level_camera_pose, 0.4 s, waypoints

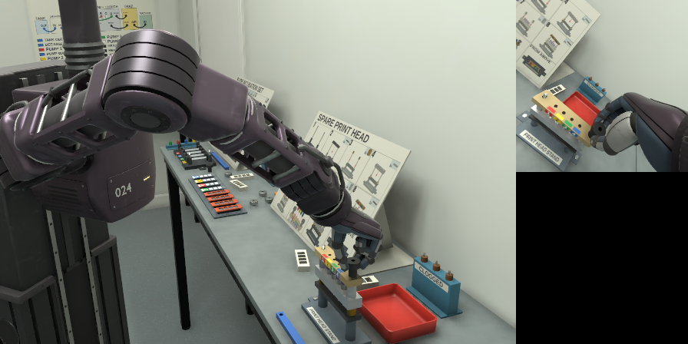R 142 402 712, -1 100 7, 93 -2 36, 16, tips 11 24 104, 20 53 106, 5 53 105, -8 36 47, -18 35 43. Base. Camera 559, -1 33 95, 100 3 0
R535601428499600507593498536016t500500500i500500500m500500500r500500500l500500500 B500500500

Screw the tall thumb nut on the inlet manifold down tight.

R536600428500600508594497533000t504511497i499491497m500497499r500501500
